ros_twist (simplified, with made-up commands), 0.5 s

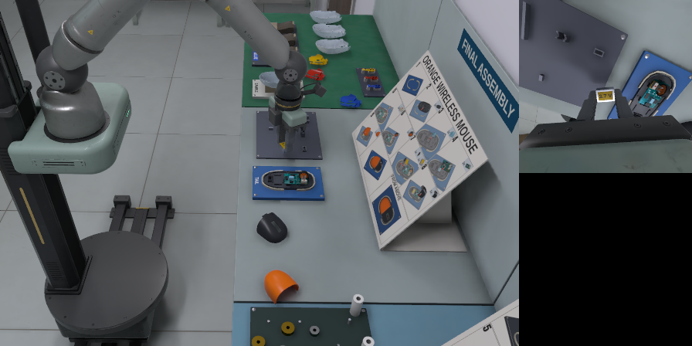R 582 -29 856, 0 0 -100, 47 -88 0, 30. Base. Camera 494 -1045 1648, 2 75 -66, 100 0 2

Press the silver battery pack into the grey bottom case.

twist: {linear: {x: -0.034, y: -0.173, z: -0.015}, angular: {x: -0.01, y: 0.00, z: -0.87}}
gripper: {position: 0.025}
cmd_vel: {linear: {x: 0.000, y: 0.000}, angular: {z: 0.000}}
